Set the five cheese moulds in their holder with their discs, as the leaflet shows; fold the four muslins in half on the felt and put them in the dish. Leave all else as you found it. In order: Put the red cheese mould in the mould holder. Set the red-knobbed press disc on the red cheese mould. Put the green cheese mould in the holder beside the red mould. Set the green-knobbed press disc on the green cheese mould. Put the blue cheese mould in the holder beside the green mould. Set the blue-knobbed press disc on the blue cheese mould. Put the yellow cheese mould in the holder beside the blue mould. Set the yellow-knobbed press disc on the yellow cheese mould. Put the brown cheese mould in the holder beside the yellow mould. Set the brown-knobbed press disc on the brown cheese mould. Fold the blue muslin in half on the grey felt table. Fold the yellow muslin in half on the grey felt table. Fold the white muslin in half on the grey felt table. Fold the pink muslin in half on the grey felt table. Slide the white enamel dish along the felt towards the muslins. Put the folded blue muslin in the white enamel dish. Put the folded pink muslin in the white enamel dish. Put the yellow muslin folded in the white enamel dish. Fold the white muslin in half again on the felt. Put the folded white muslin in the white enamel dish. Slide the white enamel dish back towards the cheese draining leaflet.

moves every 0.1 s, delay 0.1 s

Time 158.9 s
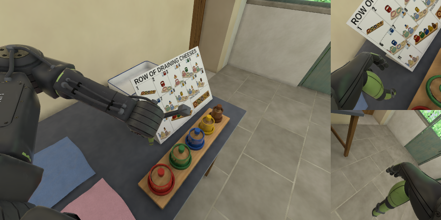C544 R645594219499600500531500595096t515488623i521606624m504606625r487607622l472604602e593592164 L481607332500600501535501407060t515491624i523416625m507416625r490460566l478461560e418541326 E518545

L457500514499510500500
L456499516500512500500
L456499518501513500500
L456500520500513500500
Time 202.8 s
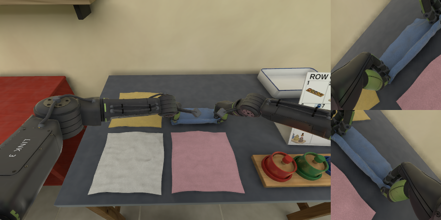C545 R562634366500600501472499596000t515541623i520555625m504555625r487549622l472551610e615562286 L510635366500600500476501403000t515455622i522442626m504443625r488448622l472446609e435568313 E500546

hold
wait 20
Rt502513495i500490496m500496498r500501500l500502500 Lt501489495i499513495m500502498r499499500l500499500
Rt501502498i501499498m500503499r500508500l500506500 Lt500501500i499503498m500497500r499492501l499493501
Rt500488501i501510500m500512500r500516500l499518501 Lt500516502i499492499m500490501r499484501l500487500
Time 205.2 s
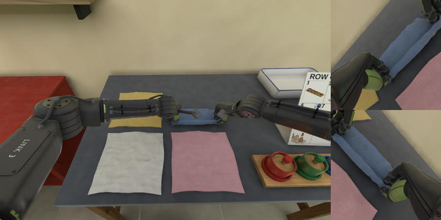C545 R562635366500600500472500596000t515541623i520555625m504555625r487550622l472552610e615562285 L510636365500600500476500403000t516455622i522442626m504443624r487448622l472446609e434568312 E500546

Rt500482502i501515500m500513500r500521501l500516500 Lt499522502i499488499m500488501r501487500l501485500
Rt499482503i500514501m500512501r500513500 L499499498t500522502i500487500m500490501r501492499
Rt500491501m500506500r500507499l501506499 Lt500511501i500493500r500494499l501493499
Rt500497500i500502500l500505499
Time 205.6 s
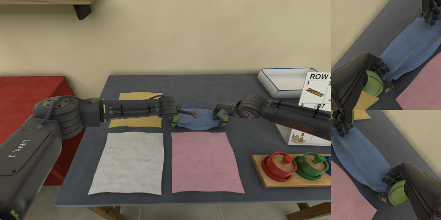C545 R563635366500600500473500596030t515524625i521569625m504569625r487570622l472568610e615562285 L510636365500600500476500403031t515476624i521430625m504430625r488433622l473430610e434568312 E500546

hold
Rl500502500 Lt500499500r500499500l500499500
hold
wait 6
R499499497 L499499498
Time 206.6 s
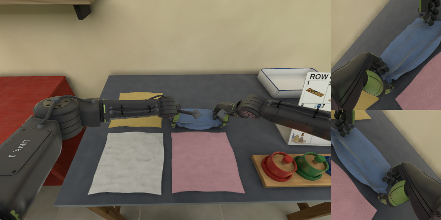C545 R563635366500600500472500596032t515523624i521570625m504571625r487571621l472573609e615562285 L510636365500600500476500403032t515477624i521429625m504429626r487429621l473427609e434568312 E500546

R499500494 L499500495
R500500490 L499500490
R500499485 L499500485
R499497484 L499498484
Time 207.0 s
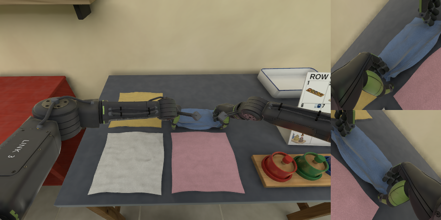C545 R563635363500600500472500596032t515523624i521570625m504571625r487571621l472573609e616562284 L510636362500600500476500403032t515477624i521429625m504429626r487429621l473427609e434569312 E500546

R499495487 L499495487
R500490491 L499490491
R499485495 L499485495
R499482498 L499482498e500487503
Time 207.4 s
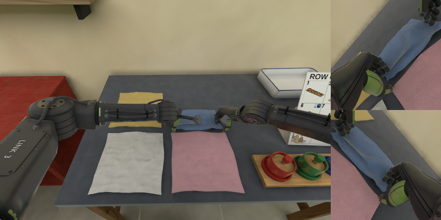C545 R563633358500600501472500596032t515523624i521570625m504571625r487571621l472573609e619562280 L510634358500600500476500403032t515477624i521429625m504429626r487429621l473427609e432568312 E500546

R500482499 L499482499
R499483500 L499483500
R499483502 L499483502
R499484503 L499484503
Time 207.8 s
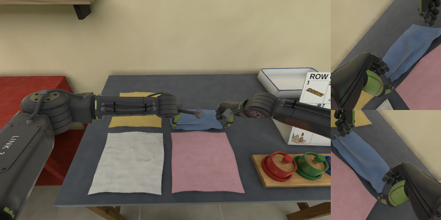C545 R563625358500600500472500596032t515523624i521570625m504571625r487571621l472573609e620559279 L510627358500600500476500403032t515477624i521429625m504429626r487429621l473427609e431564313 E500546

R499487503 L499488503
R499492502 L499492501
hold
L499498499
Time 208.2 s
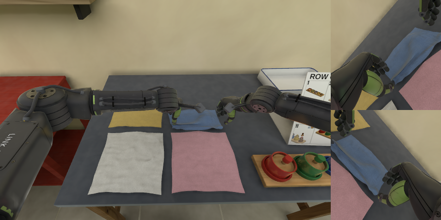C545 R563621360500600500472500596032t515523624i521570625m504571625r487571621l472573609e620557280 L510622359500600500476500403032t515477624i521429625m504429626r487429621l473427609e431561313 E500546

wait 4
L500499500
hold
R499498499
hold
hold
R492499502500501500500t500495500i500505500m500505500r500505500l500505500e495496508 L492499502t500505500i500496500m500496500r500495500l500495500
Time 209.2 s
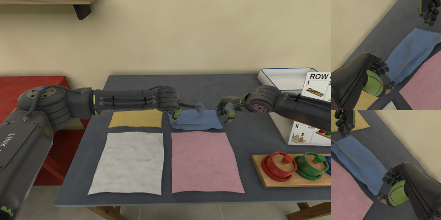C545 R563621360500600500472500596032t515523624i521570625m504571625r487571621l472573609e620557280 L510622359500600500476500403032t515477624i521429625m504429626r487429621l473427609e431561313 E500546

R485499506t500483500i500517500m500517500r500517500l500517500e491498513 L485499506500499500500t500517500i500484500m500484500r500487501l500484500
R476498510500501500500t500472500i500528500m500526501r501522502l499526496 L476499510500498500500t500528500i500473500m500479501r500478501l499475496
R470499512500502500500t500473499i500527499m500523501r500529500l500522494 L470499513500498500500t500527499i500473499m500472500r500474501l500476493
R468500513500502500500t500481499m500520500l501511495 L468500514500498500500t500520498i500483499m500478499r500478499l500484493
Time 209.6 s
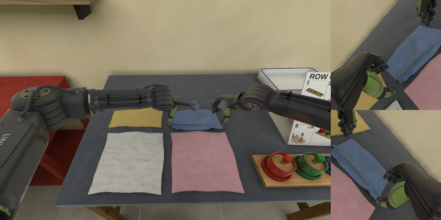C545 R557621362500600500474500596063t515508625i521587626m504586626r487586622l472590609e616557285 L504622362500600500477500403062t515492625i521414626m504416626r487417623l472411609e427561312 E500546

R467499513500502500500t500490498l500508496 L468499514500498500500r500486499
R469499513501503500500t500495499i500504499r500504499 L469499513500498500500i500496499e483497495
R469499513 L469499513501498500500e484497495
R469499513500502500500 L469499514501498500500e484498494
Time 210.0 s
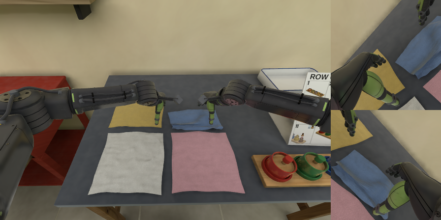C545 R544621368500600500477500597096t515489623i521604624m504606626r487606622l472604603e607559294 L491623368500600500480500402096t515512623i521397625m504394625r487394622l472396602e418560310 E500546

R468499513500502499500 L469500514500498500500i500499500e485498494
R468499513501502500500e470500520 L469500513500498500500
R469500513501502500500 L469500513500497500500
R470500513500502500500 L470500513
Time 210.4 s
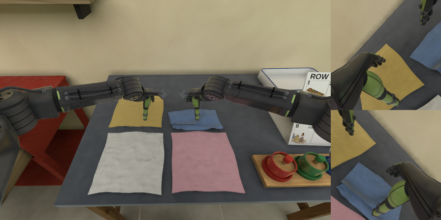C545 R530621374500600500480500598096t515488623i521606624m504606626r487606621l472604602e595559303 L478623375500600500483500401096t515512623i521394624m504394625r487393622l472396602e411559307 E500546

R469503512500502500500 L470503513500498500500
R469504512 L470504513
R470505513501501500500 L471505513500498500500
R470506513501502500500 L471506513
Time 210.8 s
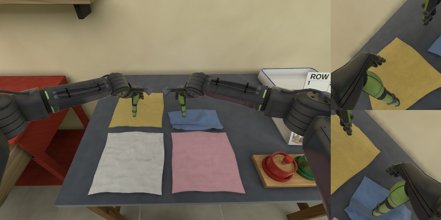C545 R517623380500600500483500598096t515488623i521606624m504606626r487607621l472604602e582561309 L465624381500600500486500401096t515512623i521394624m504394625r487393622l472395602e407560304 E500546

R470508513 L471507513501499500500
R471509513501502500500e460505507 L471509513501498500500e497503497
R471509513 L471510513500498500500e499503498
R471509513501502500500 L472510513500498500500e501506499
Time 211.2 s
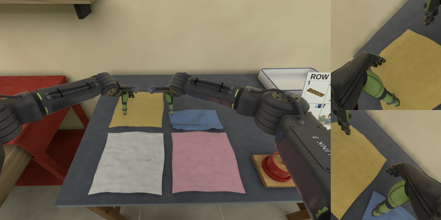C545 R504627386500600500485500599096t515488623i521606624m504606626r487607621l472604602e566564313 L452628387500600500488500401096t515512623i521394624m504394625r487393622l472395602e404562302 E500546

R472511512 L472511512e502507500
R477509509500501500500 L478508510501499500500
R485505506501501500500 L485505507
R493501502 L494502503500499500500
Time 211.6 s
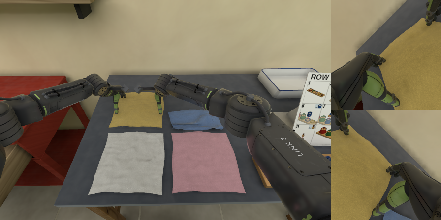C545 R492632392500600500487501599096t515488623i521606624m504606626r487607621l472604602e548567313 L440633392500600500490500400096t515512623i521394624m504394625r487393622l472395602e404564302 E500546

hold
R502499499
hold
hold
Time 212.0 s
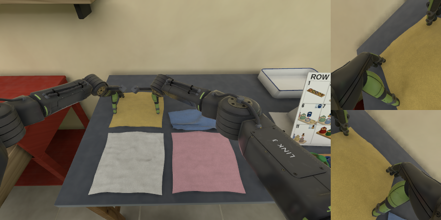C545 R490633393500600500488500599096t515488623i521606624m504606626r487607621l472604602e544568312 L438634393501600500491500400096t515512623i521394624m504394625r487393622l472395602e405564302 E500546

hold
hold
R502498498
R503498498 L502498498
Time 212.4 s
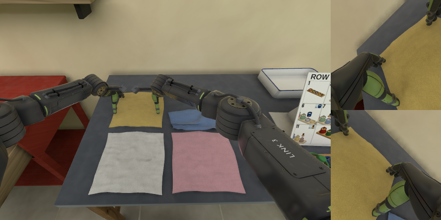C545 R490633393500600501488500599096t515488623i521606624m504606626r487607621l472604602e544568312 L438634393501600500491500400096t515512623i521394624m504394625r487393622l472395602e405564302 E500546

hold
hold
hold
R501500499 L501500499
R501502499 L501501499
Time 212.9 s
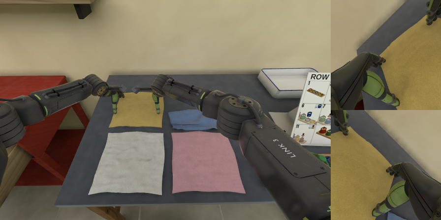C545 R490633393500600501488500599096t515488623i521606624m504606626r487607621l472604602e544568312 L439634393500600500491500400096t515512623i521394624m504394625r487393622l472395602e405564302 E500546

R501505498 L502503498
R501506498 L501505498
R502506498 L501506499
R501505498 L501506499
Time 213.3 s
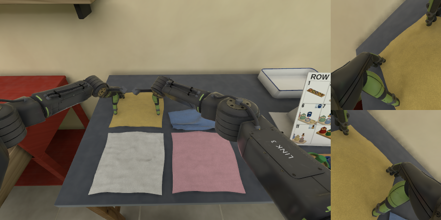C545 R490635393500600500488500599096t515488623i521606624m504606626r487607621l472604602e543569312 L439636393501600500491500400096t515512623i521394624m504394625r487393622l472395602e405565302 E500546

R501505498 L501504499
R501503498 L501503498
hold
R501499499
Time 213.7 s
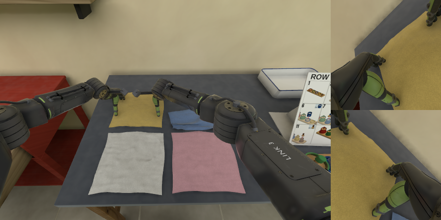C545 R490637393500600501488500599096t515488623i521606624m504606626r487607621l472604602e542571311 L439638393501600500491500400096t515512623i521394624m504394625r487393622l472395602e406567302 E500546

Lm501500500
hold
Rt500505501i500492501m500495499r500493500l501496502 Lt500490501i500505501m501507500r500506500l500504503
Rt500512501i500483501m500489499r500487500l501491505 Lt500484501i500512501m500513500r500512500l500509505
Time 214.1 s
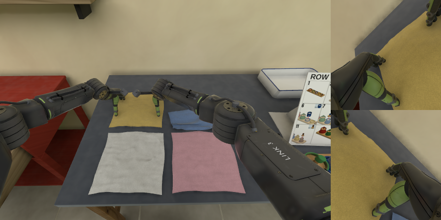C545 R490637393500600501488499599096t515488623i521605624m504606626r487606621l472604602e542571311 L439638394501600501491501400096t515512623i521394624m504394625r487393622l472396602e406567303 E500546

R501500498t500515501m500488500r500487500 L501501499t500484501i500514501m500513501
Rt500514500i500487500m500487500r500488500l500494503 Lt500485501i500512500m500514501r500510499l500507503
Rt500513500i500489500m500487500r500487500l500492503 Lt500486501i500511500m500513501r500511500l501510503
Rt500514500i500494500m500488500r500488500l500491502 Lt500493500i500511500m500512500r500511500l500509502
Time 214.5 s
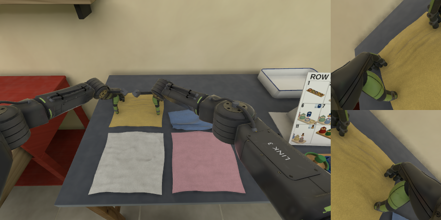C545 R490637393500600501488499599073t515502624i521586625m504592625r487590621l472595607e542571311 L439638394501600501491501400074t515497624i521411626m504405625r487408622l472406607e406567303 E500546

Rt500508500i500495500m500490500r500495500l500490502 Lt500493500i500504500m500512500r500511500l500509501
Rt500507500m500495500r500497500 L500502498i500505500m500511500r500505500l500507500
Rt500506500m500495500l500496500 Lm500505500r500503500l500504500
Rm500497500 Lt500495500m500499500r500501500
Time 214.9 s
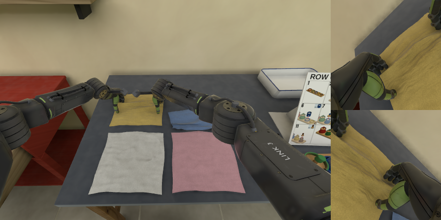C545 R490637393500600500488500599059t515507624i521580625m504582625r487581621l472584609e542571311 L439638394501600501491501400060t515492624i521419626m504414626r487419622l472418609e406567303 E500546

Rt500506500 Lt500495500
Rt501505500i500498500m500499500r500495500l500495500 Lm500499500
Rt501510500i500495500m500498500r500494500l500494500 Lt500499500r500503500l500502500
Rt501512500i500494500m500497500 Lt500495500i500503500m500502500l500503500
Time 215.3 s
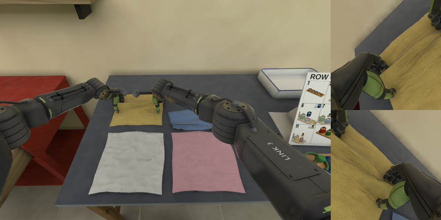C545 R490637393500600500488500599055t514510624i521579625m504581625r487578621l472580609e542571312 L439638394501600500491500400058t515490624i521421626m504413625r487420622l472418609e406567303 E500546

Rt501512500i500495500r500497500 Lt501490500i500506500m500504500r500503500
Rt501511499i500496499m500496499r500497500l500498500 Lt501489499i500506499
Rt501508500i500498500m500497500r500496500l500496500 Lt501489499i500505499m500504500r500502500l500502500
Rt500505500m500497500r500496500l500496500 Lt501490499i500505499m500505500r500503500l500503500
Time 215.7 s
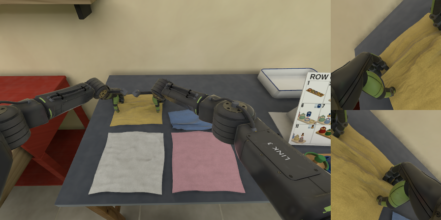C545 R490637393500600500488500599043t515517624i521572625m504577625r487573621l472576609e542571312 L439638394501600500491500400049t515485624i521426625m504415625r487423622l472421609e406567303 E500546

Rt500503500r500497500l500496500 Lt500495500m500506500r500504500l500504500
Ri500499500m500498500r500497500l500497500 Lt500498500r500504500l500504500
Lt499500500r500503500
Li500500501m500504500r500503500l500503500
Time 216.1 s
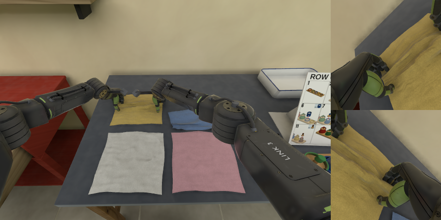C545 R490637393500600500488500599041t515517624i521571625m504574625r487569621l472571609e542571312 L439638394501600501491501400041t516480624i521429625m504417625r487427622l472426609e406567303 E500546

Rt500503500r500499500l500499500 Lt500501500
Rt500502500
Lm500504500r500501500
Ll500501500
Lt499501501
hold
Lr500501500
Rt501507499i500498500m500499500 Lt500496499i500504499m500505499l501501500
Rt501511499i500495500m500497500 Lt500492498i500506499m500506499r500502500l501502500
